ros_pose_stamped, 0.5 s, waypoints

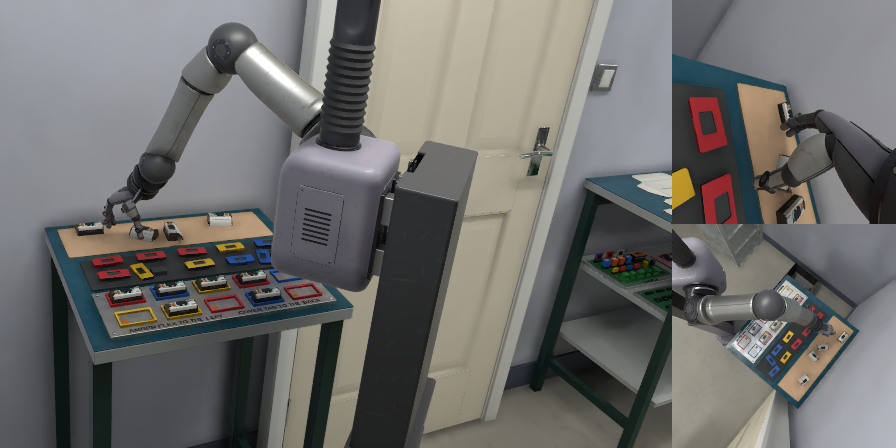R 547 -240 906, -4 -15 -99, 97 -23 -1, 70, tips 13 -2 104, 20 81 105, 5 80 105, -8 34 55. Base. Camera -201 1023 1626, 21 -89 -41, -95 -28 13
pose: {position: {x: 0.5473, y: -0.2402, z: 0.9061}, orientation: {x: 0.781, y: 0.620, z: -0.065, w: 0.047}}
gripper: {position: 0.0702}
thumb: {thumb_x: 0.0125, thumb_y: -0.0024, thumb_z: 0.1044}
index: {index_x: 0.0198, index_y: 0.0805, index_z: 0.1052}
middle: {middle_x: 0.0050, middle_y: 0.0802, middle_z: 0.1051}
ring: {ring_x: -0.0083, ring_y: 0.0340, ring_z: 0.0553}
base: {forward: 0.0000, left: 0.0000, turn_left: 0.000}

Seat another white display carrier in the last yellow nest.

pose: {position: {x: 0.6390, y: -0.2646, z: 0.9051}, orientation: {x: 0.469, y: 0.877, z: -0.048, w: 0.092}}
gripper: {position: 0.0704}
thumb: {thumb_x: 0.0126, thumb_y: -0.0027, thumb_z: 0.1044}
index: {index_x: 0.0197, index_y: 0.0804, index_z: 0.1051}
middle: {middle_x: 0.0050, middle_y: 0.0800, middle_z: 0.1051}
ring: {ring_x: -0.0083, ring_y: 0.0338, ring_z: 0.0545}
base: {forward: 0.0003, left: -0.0004, turn_left: 0.000}
